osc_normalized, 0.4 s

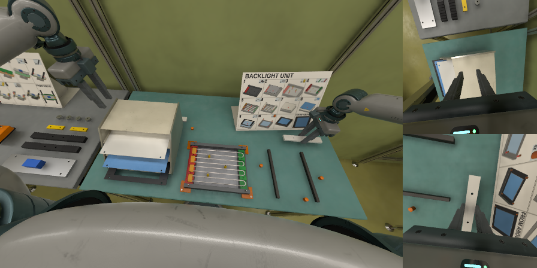R 531 -482 38, 0 0 -100, 100 1 0, 30. L 475 419 267, 0 1 -100, 100 1 0, 40. Base. Head 6 57. Camera 125 6 635, 54 5 -84, 10 -100 0

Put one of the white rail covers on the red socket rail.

[-0.165, 0.490, 0.178, -0.018, -0.014, 0.354, 0.66, -0.002, -0.001, 0.001, 0.000, 0.000, 0.000, 0.38, 0.000, 0.000, 0.000, 0.000, 0.000]
